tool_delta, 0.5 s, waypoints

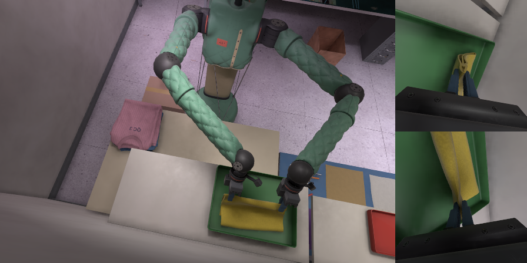R 178 956 81, -11 82 -57, -15 -58 -80, 6. L 395 955 40, -11 82 -57, -15 -58 -80, 11. Camera 1434, 3 93 38, 100 -4 0

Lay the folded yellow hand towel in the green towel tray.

R500450507504500500501 L501450506503500500495
